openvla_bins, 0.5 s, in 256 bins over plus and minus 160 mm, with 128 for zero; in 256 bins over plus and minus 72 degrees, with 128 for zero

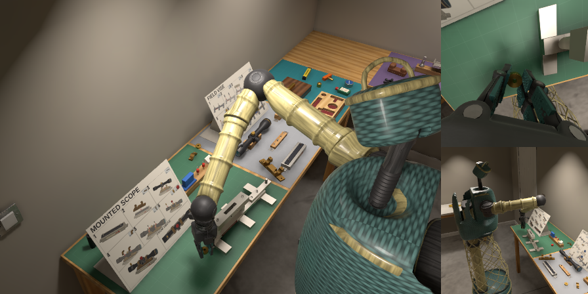R -59 376 1450, -1 75 66, 93 -23 28, 24. Base. Camera 1347, 1 -75 -66

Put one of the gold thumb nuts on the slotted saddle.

154 44 145 128 128 129 0 128 128 128
